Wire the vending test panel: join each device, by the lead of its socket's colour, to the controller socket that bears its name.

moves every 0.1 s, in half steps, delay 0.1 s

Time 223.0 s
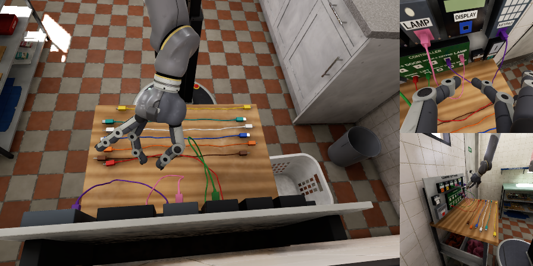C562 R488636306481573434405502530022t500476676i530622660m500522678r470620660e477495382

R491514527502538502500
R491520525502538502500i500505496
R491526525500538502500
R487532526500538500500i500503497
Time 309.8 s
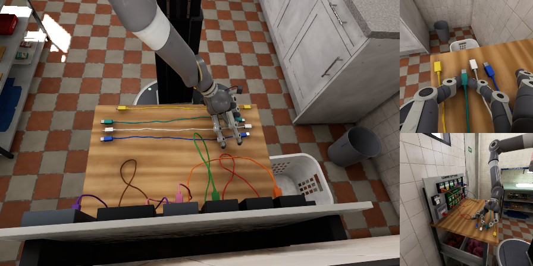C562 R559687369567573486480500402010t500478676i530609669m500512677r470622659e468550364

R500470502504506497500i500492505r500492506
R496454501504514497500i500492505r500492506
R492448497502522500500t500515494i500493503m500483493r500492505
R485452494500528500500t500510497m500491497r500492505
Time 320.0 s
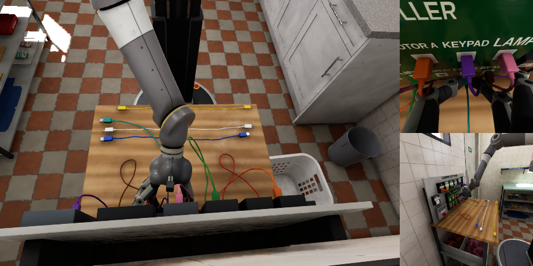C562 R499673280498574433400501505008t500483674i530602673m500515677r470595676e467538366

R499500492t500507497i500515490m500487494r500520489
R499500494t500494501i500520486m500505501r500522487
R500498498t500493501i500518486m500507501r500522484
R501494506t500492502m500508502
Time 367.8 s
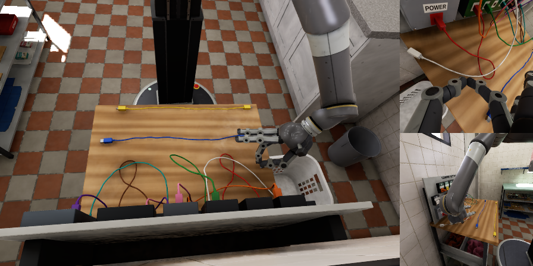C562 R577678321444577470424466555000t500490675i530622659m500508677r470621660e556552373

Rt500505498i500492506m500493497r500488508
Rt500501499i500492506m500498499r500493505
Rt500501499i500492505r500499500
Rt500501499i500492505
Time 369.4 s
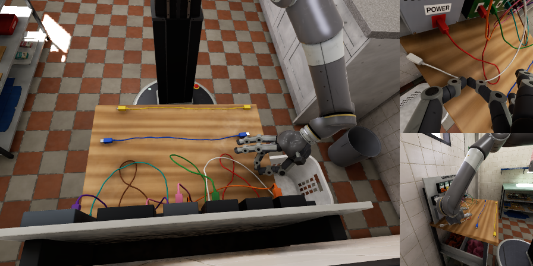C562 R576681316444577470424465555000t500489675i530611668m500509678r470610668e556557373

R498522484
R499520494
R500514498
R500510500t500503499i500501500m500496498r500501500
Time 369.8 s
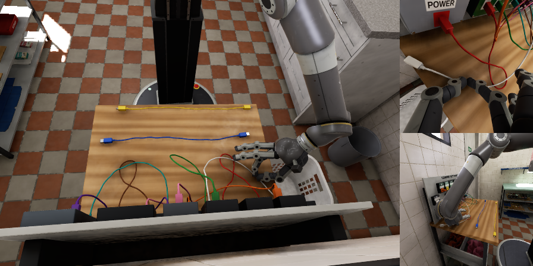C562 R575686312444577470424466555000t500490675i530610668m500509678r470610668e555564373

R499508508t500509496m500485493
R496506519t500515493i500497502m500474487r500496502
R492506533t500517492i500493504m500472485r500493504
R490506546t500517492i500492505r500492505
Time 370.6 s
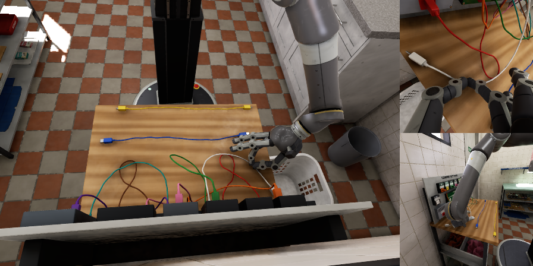C562 R573686323444577469424467555000t500492674i530601674m500508677r470600674e556557373

R491506554i500497501r500497501
R491506554i500497501m500472485
R491506554r500498501
R491506554
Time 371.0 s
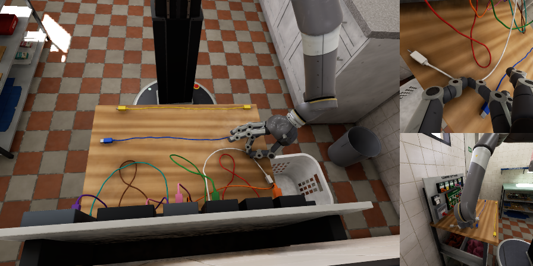C562 R572686335444577469424467555000t500492674i530595676m500508677r470595676e558552375

R492506547e502494502
R493506537
R495498523
R498488512
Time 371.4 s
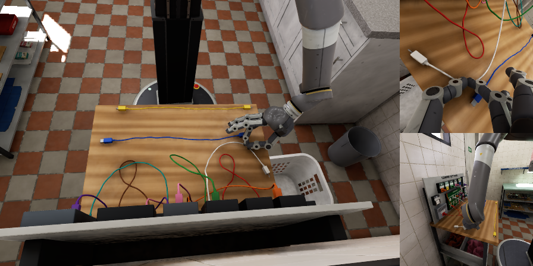C562 R571686342444577469424467555000t500492674i530594676m500508677r470595676e559549375

R499476504500498500500t500512494i500505498m500478488r500504498
R500466500496496499500t500499498i500515492m500494495r500517491
R502464498491490495500t500487501i500525485m500510500r500517491
R506470497487482492500t500484501m500515501r500520487
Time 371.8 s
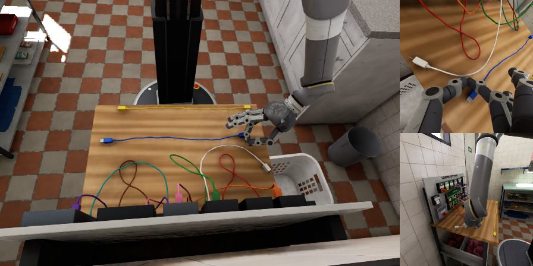C562 R571681344446577466422469554000t500490674i530603672m500509677r470604672e559543376

R506474497484478488500i500515489m500513502r500514490
R506476499484476488500t500492501i500509493r500512491
R504476497482476488500r500508493
R506476497482478486500
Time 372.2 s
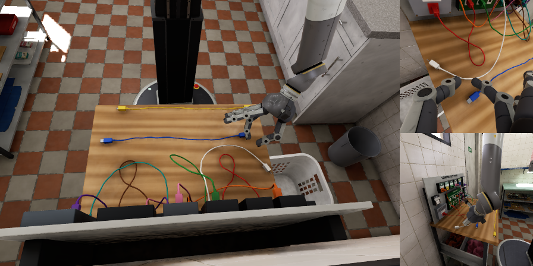C562 R572675343460576449411482542022t500476676i530623658m500522678r470622659e560533379

R504480497487480490500
R504486499491484493500r500504496
R502492498493492495500
hold
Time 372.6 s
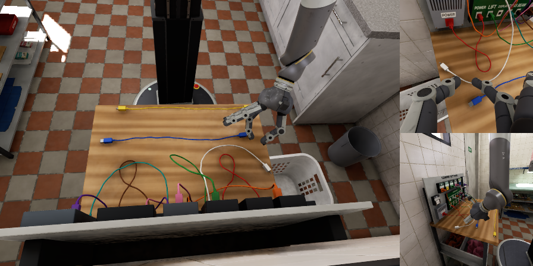C562 R574671342474573437405492531023t500476676i530625657m500522678r470622660e562526383

hold
R503504496500496500500
R505508489500488498500
R507512479500480498500e482508482
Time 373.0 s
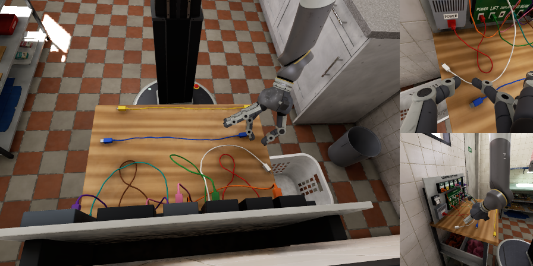C562 R574671341476573436404493528023t500476676i530625657m500522678r470622660e562526383

R512516470499474496500
R514520466501468494500
R516520466501466494500
R516520466499466494500
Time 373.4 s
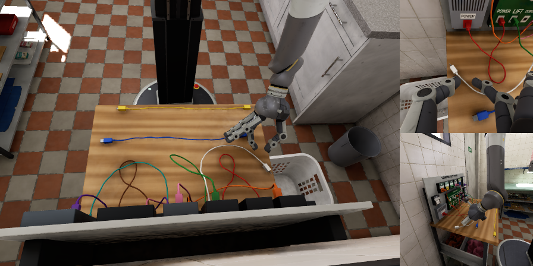C562 R577675334492574433400496508023t500476676i530625657m500522678r470622660e557529378

R515522464499466494500
R515522462501466494500
R513522464501468494500
R509524475499474496500
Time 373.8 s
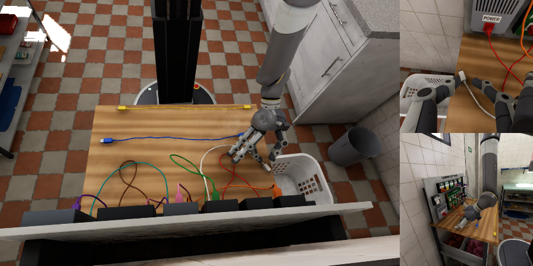C562 R581680326512574433402500482023t500476676i530625657m500522678r470622660e550533372

R508524483499482496500
R505526491500490498500
R501524496
R500520498
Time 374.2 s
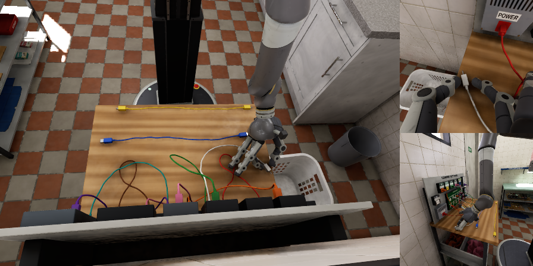C562 R583686323520573435404501471023t500476676i530625657m500522678r470622660e545539368

R498514500t500504500m500496500r500502498
R494510499502500498500t500505500m500495500
R490510499m500495500r500501499
Rt500505500m500495500
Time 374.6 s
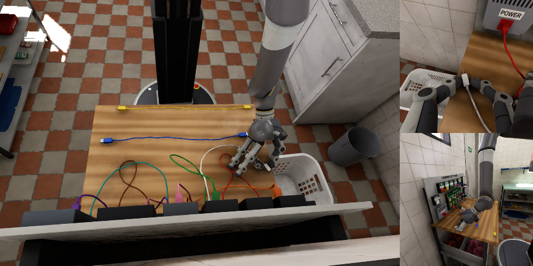C562 R583687323520573435404500471018t500477676i530625657m500519678r470623658e546541368

R492510499t500506500m500495500
Rm500495500
Rt500506500m500495500
Rt500506498m500493497r500501499
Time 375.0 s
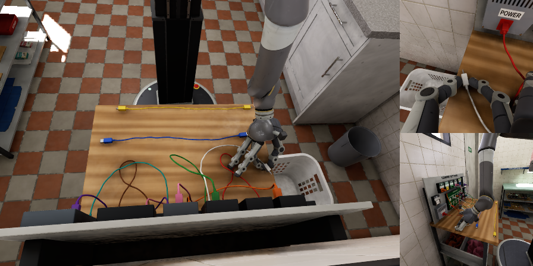C562 R583687323520573435404500470012t500479677i530625657m500515679r470623658e545540368

Rt500514495i500496503m500481492r500498502
Rt500521491i500492507m500471486r500494505
R494504497t500522490m500471485r500490508
R494496499i500492506
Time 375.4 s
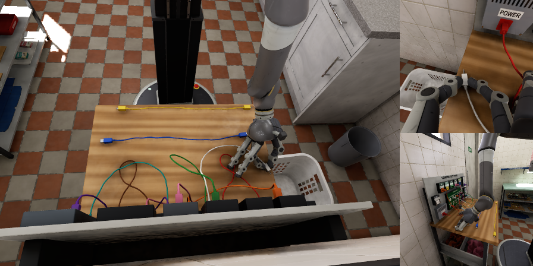C562 R583687323520573435404500471008t500480677i530620661m500512678r470622659e545540368

R496474503501502496500i500492506r500492506
R497452506499504496500i500492506r500492506
R492430515499508496500t500519492i500492505m500475488r500492505
R491416523500512498500t500516494i500493505m500478490r500492505
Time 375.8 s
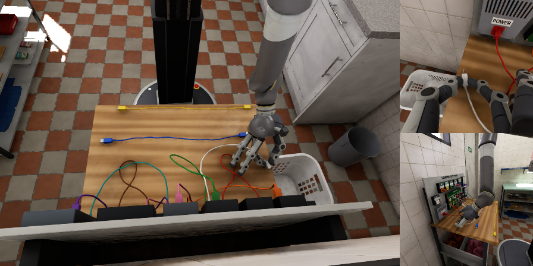C562 R581679324519573435404501473008t500481676i530611668m500512678r470613667e544535369

R485410522500514500500t500515494i500496502m500481491r500492505
R478408515500516500500t500517494i500496502m500478490r500492505
R471408494500520500500t500519492i500500499m500475488r500492504
R469414476500520500500t500520491m500473486
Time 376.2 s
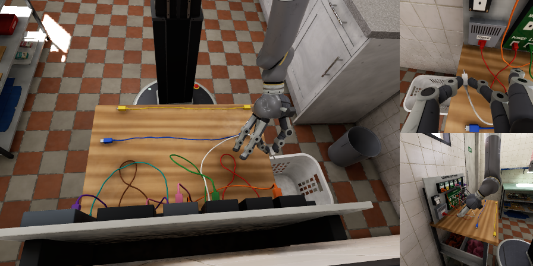C562 R577659328512573433401502484008t500481676i530601674m500512678r470603673e543516375

R474426455500520502500t500521491m500471485r500496502
R480440436500518502500r500496502
R496456420500516500500r500496502
R509472414500514500500t500516494m500478490
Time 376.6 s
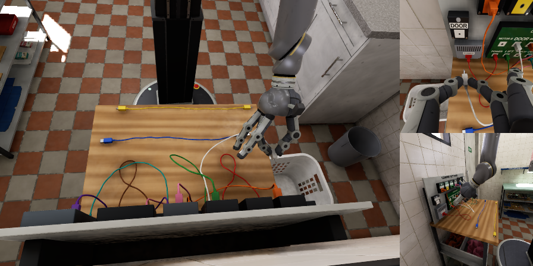C562 R572645319503573432400502497008t500481676i530601675m500512678r470598675e540502382

R526486418500512498500t500510496i500506496m500486494r500497501
R533494427500510498500t500512495m500483493
R526500440t500515494i500507496m500480491r500499500
R518504455498502498500t500517493m500477489
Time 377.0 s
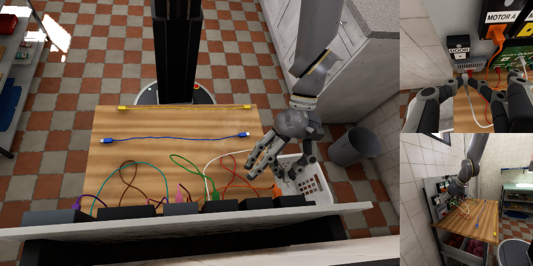C562 R577641299497573432400503507008t500481676i530601674m500513678r470594677e543504382

R509506473498502498500t500518492m500475487
R502506486t500517493m500477489
R501502494500500500500t500511496i500501499m500485494r500499500
Rm500486494
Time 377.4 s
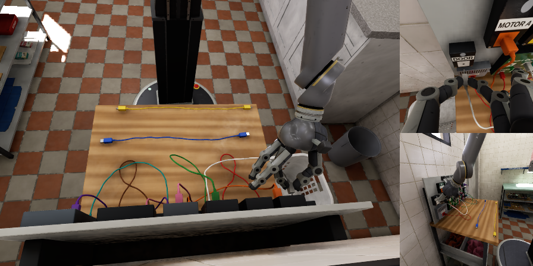C562 R579643293497573432400503508008t500481676i530606671m500513678r470594676e545509380

Ri500501499r500501500
R498500500
hold
hold
R499500492
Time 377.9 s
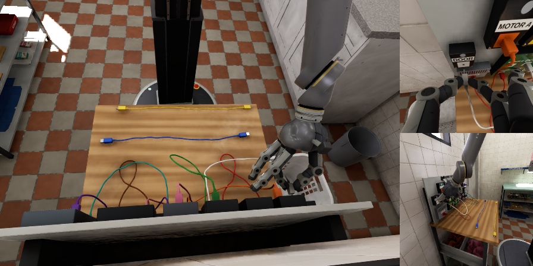C562 R579642293497573432400503508009t500481676i530602674m500513678r470595676e545509380

R498500484500498500500
R498500486
hold
hold
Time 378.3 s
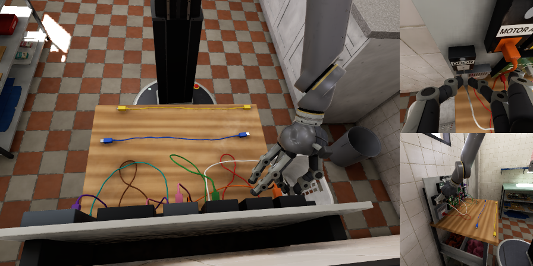C562 R579643291498573432400503507009t500481676i530602674m500513678r470595676e545510379

R500500502
hold
hold
hold
R502500498500502500500
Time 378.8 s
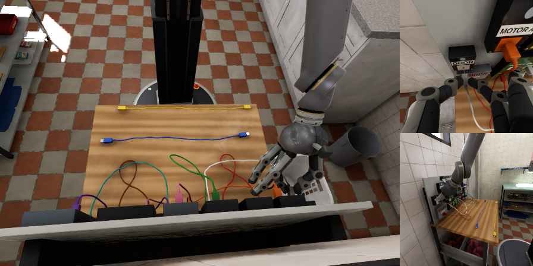C562 R579643291498573432400503507009t500481676i530602674m500513678r470595676e545510379

R503500494500504500500
R503500492500504500500
R501500492
R499498494
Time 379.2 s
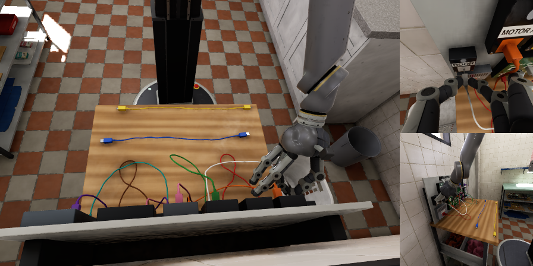C562 R579643290496573432400503509009t500481676i530602674m500513678r470595676e546511379

hold
hold
hold
hold
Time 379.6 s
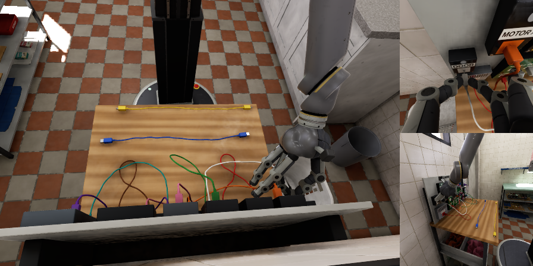C562 R579643289496573432400503509009t500481676i530602674m500513678r470595676e546511379

R501500490
R500502482
R499502478m500484494
R497502476t500513495i500506496m500481492
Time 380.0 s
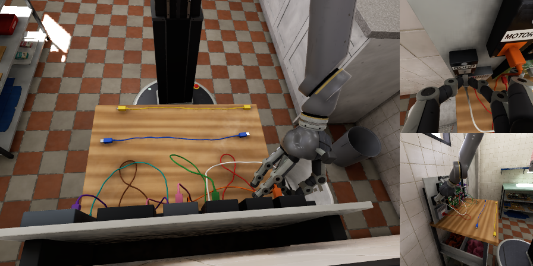C562 R580643288496573432400504509008t500482676i530602674m500513678r470595676e546512379

R497502480t500515494m500478490
R498504482t500517493m500475488
Rt500518493m500473487
Rt500519492i500503498m500470485
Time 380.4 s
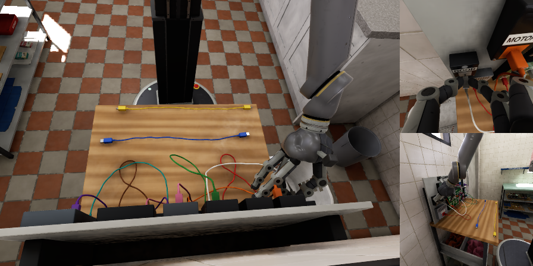C562 R580643286496573432401503510007t500483675i530605672m500514678r470595676e546513378

hold
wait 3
R497500490t500523490i500503498m500465481r500501499
R499500496t500527486i500505497m500458475r500502499
Rt500520491i500509494m500469483r500509495
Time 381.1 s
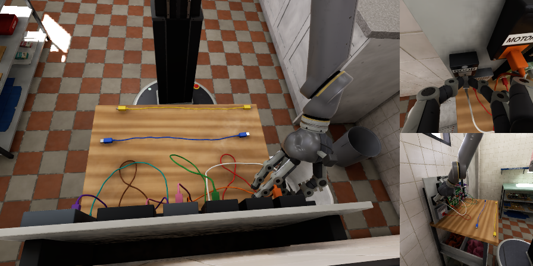C562 R580643286496573432401504510007t500483675i530606672m500513678r470595676e546513378

R499500496t500505497i500507495m500490495r500520489
Rt500494500i500511492m500506500r500522487
R499500496t500492500i500509492m500509500r500516489
Rt500492501i500511491m500509501r500512490
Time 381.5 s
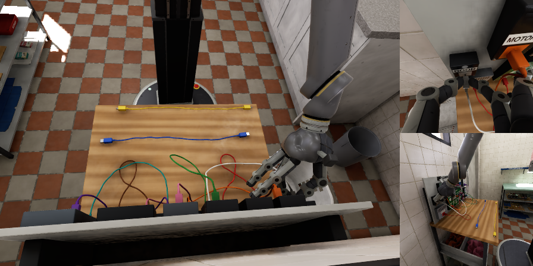C562 R580643286496573432401504510010t500482675i530612667m500515678r470612667e546512378

Rt500495501i500510491r500508493
Rt500498500i500511490m500502500
Ri500511489m500499500
R496504503500496502500t500501500i500510489
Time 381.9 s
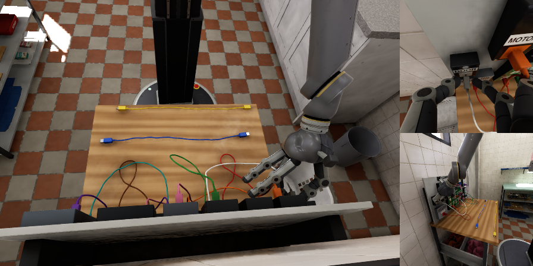C562 R580643286496573432401504510025t500475676i530620662m500523678r470624658e546513378

R495508509501494504500i500511488
R494510513501494506500i500507492
R496510513501494504500i500502498
R497506508i500499501
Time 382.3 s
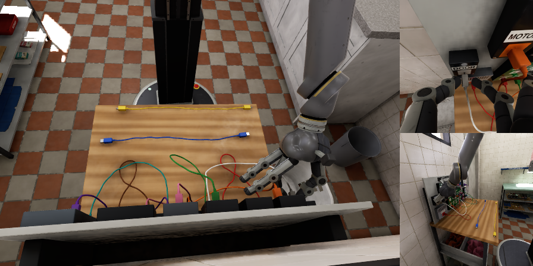C562 R579644287496573431400501506023t500476676i530626656m500522678r470625657e546513378

hold
Ri500502498
Rt500504500i500501499m500495500
Rt500505500m500494500
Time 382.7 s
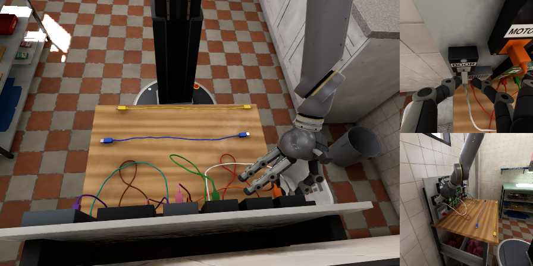C562 R579645288497573432400500505022t500476676i530623658m500522678r470625657e546513378

Rt500505500
R500500500500500502500t500501500i500502498m500494500
Rt500499500m500494500
Rm500494500
